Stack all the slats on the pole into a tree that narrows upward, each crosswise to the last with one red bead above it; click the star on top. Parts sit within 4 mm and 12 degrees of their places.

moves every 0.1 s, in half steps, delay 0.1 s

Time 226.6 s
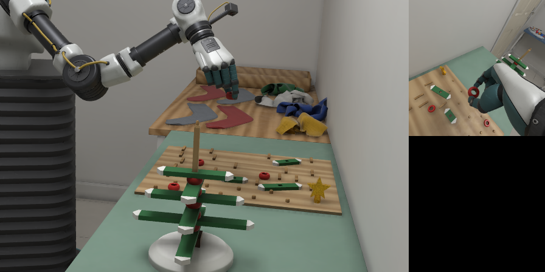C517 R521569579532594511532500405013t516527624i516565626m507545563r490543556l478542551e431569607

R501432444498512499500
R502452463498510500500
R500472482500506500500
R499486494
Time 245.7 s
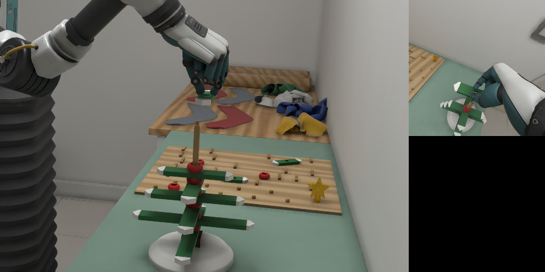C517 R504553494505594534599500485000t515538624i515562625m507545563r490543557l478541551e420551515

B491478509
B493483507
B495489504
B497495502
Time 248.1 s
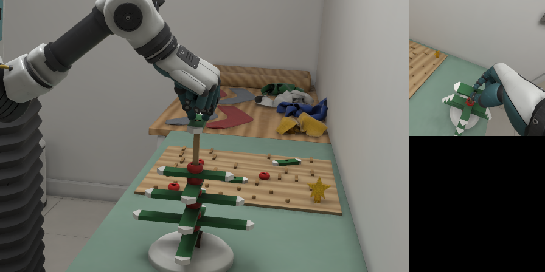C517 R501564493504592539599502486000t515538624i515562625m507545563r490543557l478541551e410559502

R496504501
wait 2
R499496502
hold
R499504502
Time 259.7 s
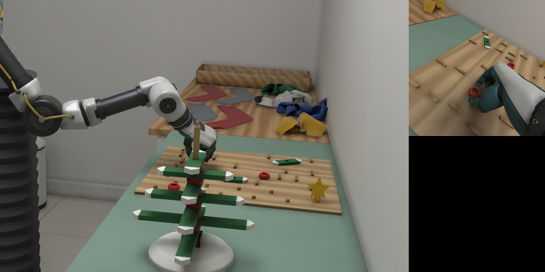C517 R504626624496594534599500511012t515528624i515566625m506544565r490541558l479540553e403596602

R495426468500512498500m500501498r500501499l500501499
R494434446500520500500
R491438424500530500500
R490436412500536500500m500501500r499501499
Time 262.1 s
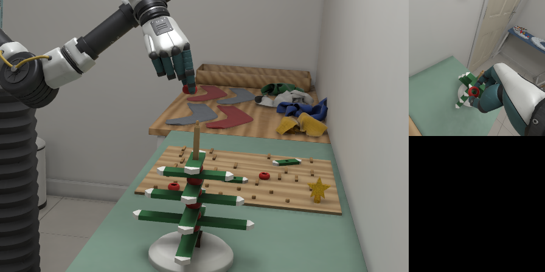C517 R496556516534594508522501402012t515528624i515566625m506545563r490543556l478542551e412562547

R490492412498538499500
R492496422498534499500
R493498442498524500500
R496496464500514500500
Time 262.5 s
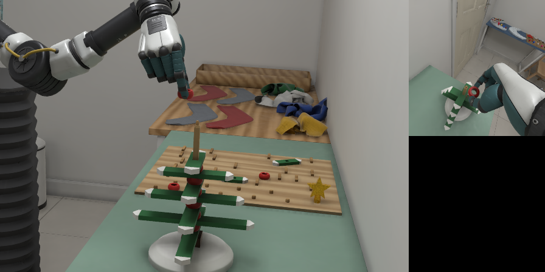C517 R495555497534594499495500400012t515528624i515566625m506545563r490543556l478542551e417555548

R497496486500508498500
R497496497
R497496503498500500500
hold
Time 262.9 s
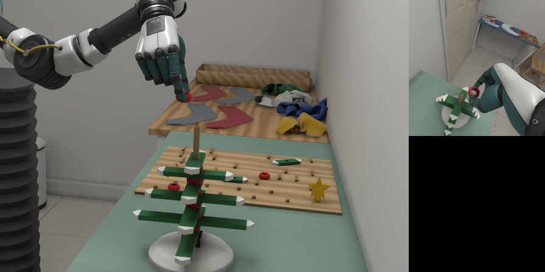C517 R495555492535594496488500401012t515528624i515566625m506545563r490543556l478542551e419553549

hold
R511502504
R524510507
R528522508
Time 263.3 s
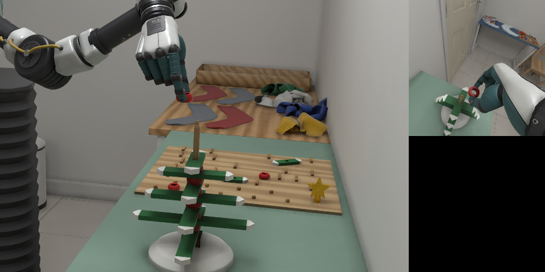C517 R495555492534594496488500401012t515528624i515566625m506545563r490543556l478542551e420553550

R524532507
R513532503
R502526501
R496522499
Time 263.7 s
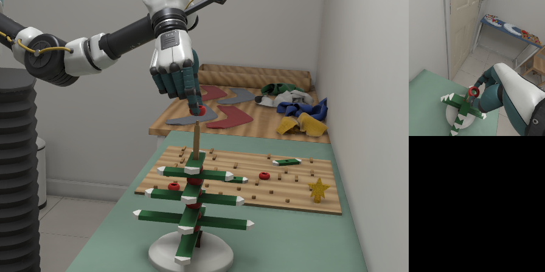C517 R501561493534594496489500401012t515528624i515566625m506545563r490543556l478542551e423553554

R494522501
R497526503
R497534503
R497552503
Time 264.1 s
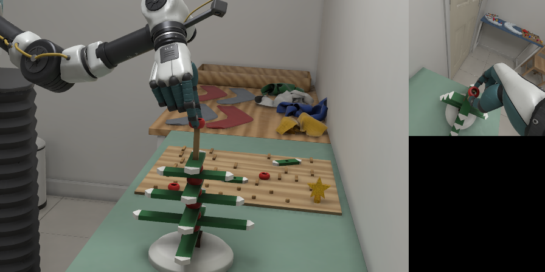C517 R501567493534594496489500401012t515528624i515566625m506545563r490543556l478542551e421556553

R496564501
R496556501
R496534501
R497512503
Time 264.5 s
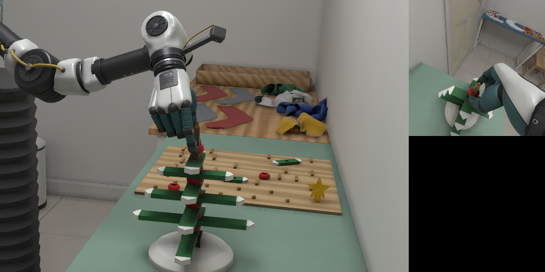C517 R501579493534594496489500401012t515528624i515566625m506545563r490543556l478542551e417561553

hold
hold
hold
hold
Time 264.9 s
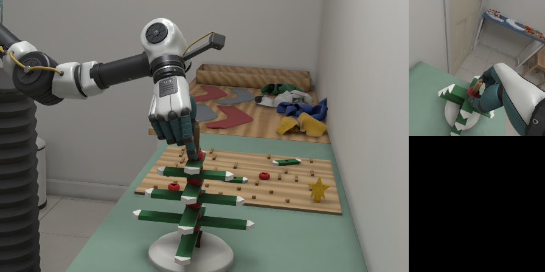C517 R501581493534594496489500401012t515528624i515566625m506545563r490543556l478542551e417562553

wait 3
Rt500508498i502492498
Rt500499500i500499500
Rt500498500i500502500
Rt500496500i499504500
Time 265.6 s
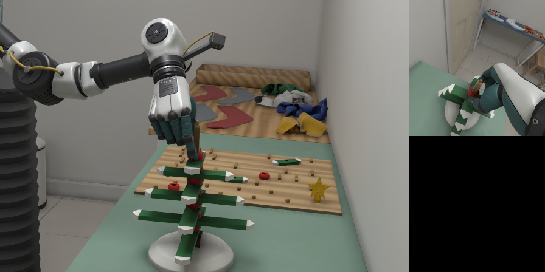C517 R501581493534594496489500401014t515526624i515567625m506545563r490543556l478542551e417562553

Rt500494500i500506500m500499503r500499502l500499501
Rm500499506r500500504l500499504
Rr500499504l500499503
Rm500500506r500497504l501499505
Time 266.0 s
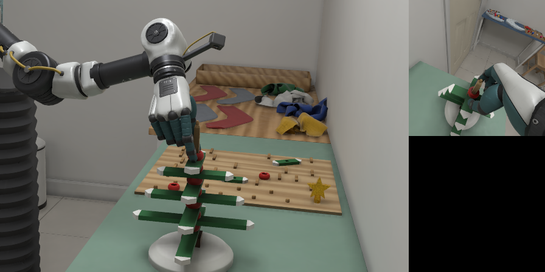C517 R501581493534594496489500401022t515521624i515573625m506544567r490542559l478540554e417562553

Rm500500505r500498504l501499504
Rm500499505r500498504l501499504
Rr500500502l500500502
Rr500500502
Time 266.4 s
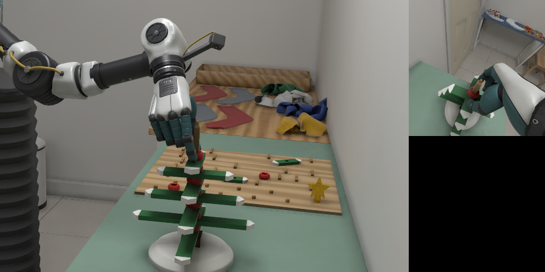C517 R501581493534594496489500401023t515520624i515573625m506543574r490540564l479539559e417562553

R493488504l500500501
R487476505
R472460504
R454450506r500500501
R448450514
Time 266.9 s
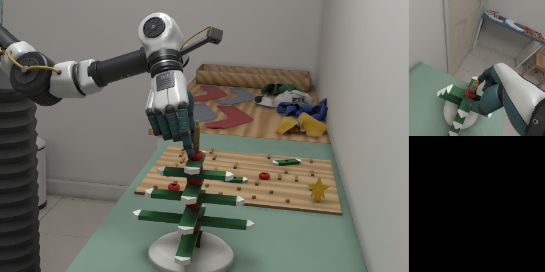C517 R498578493534594496488500401023t515520624i515573625m506543574r490540565l478539560e415563551

R459462528
R485478549500498502500
R511492575500496502500
R530510596
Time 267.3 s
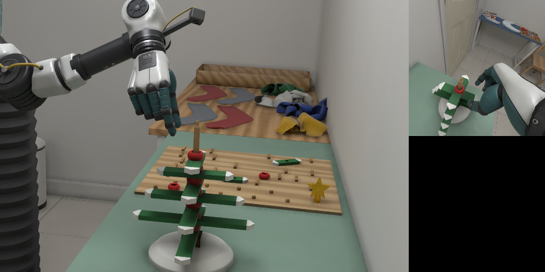C517 R491570498534594496489499401023t515520624i515573625m506543574r490540566l478539560e408564545

R536526603500494500500
R533544599500494500500
R530556594500492500500
R528568584500492500500
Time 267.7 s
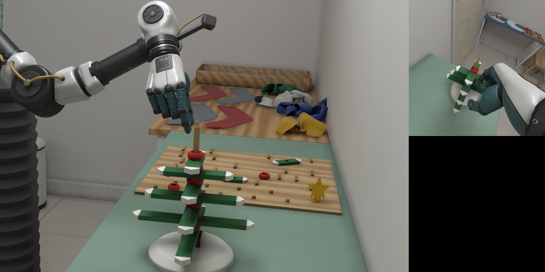C517 R498576518534594497493499400023t515520624i515573625m506543574r490540566l478539560e414571558

R526578578500492500500
R523586571500494500500
R521590565500492500500
R520592561500492500500
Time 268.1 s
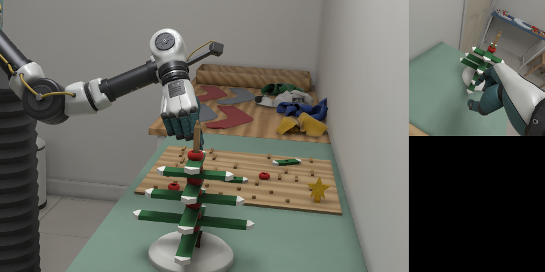C517 R504592534534594498498499400023t515520624i515573625m506543574r490540566l478539560e415580571

R517590558500492500500
R515574548
R510552533500496500500
R505528519
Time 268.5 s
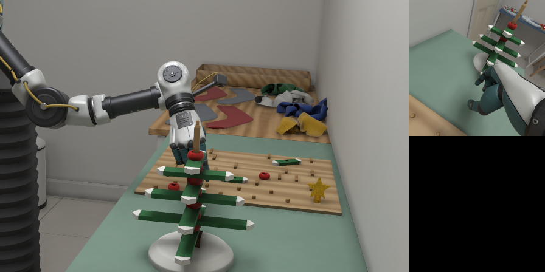C517 R508610545533594500503499400023t515520624i515573625m506543574r490540566l478539560e413586581

hold
hold
hold
hold
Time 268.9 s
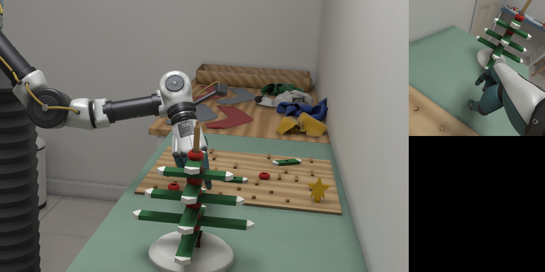C517 R509614548533594500504499400023t515520624i515573625m506543574r490540566l478539560e413586583

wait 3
B502501503
B509504512
R500496502 B519509525
B528514538
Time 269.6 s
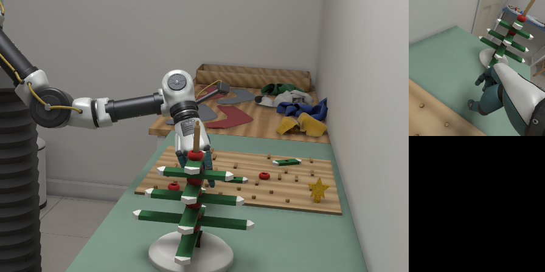C517 R512614552533594501506500400023t515520624i515573625m506543574r490540566l478539560e415586585

B536518549
B541521556
B543522559
B543522560
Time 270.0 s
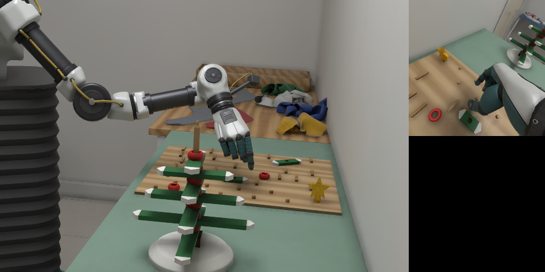C517 R537614589533594506520499402023t515520624i515573625m506543574r490540566l478539560e434586605

B540520557
B535518549
B528514539
B519509526
